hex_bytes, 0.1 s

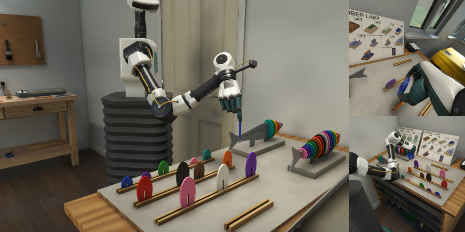R 229 214 934, 24 96 -10, -23 -5 -97, 30, tips 15 16 124, 15 76 125, 6 45 63, -10 42 56, -22 42 51. Base. Camera 439, 0 22 98, 100 1 0

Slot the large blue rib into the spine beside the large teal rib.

8BF6AE7E882A80670FD87800800800800800800800800800800800800800800800800800800
